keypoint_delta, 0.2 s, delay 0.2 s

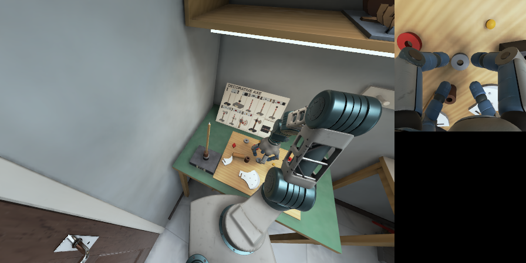R 391 707 395, 0 100 0, -46 0 -89, 54, tips 0 -37 158, 36 0 158, 0 37 158, -36 0 158. Base. Camera 771, 0 77 64, 100 0 0

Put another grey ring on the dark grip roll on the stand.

R502521501497500496501501504i500500500m500500500r500500500 B500500500
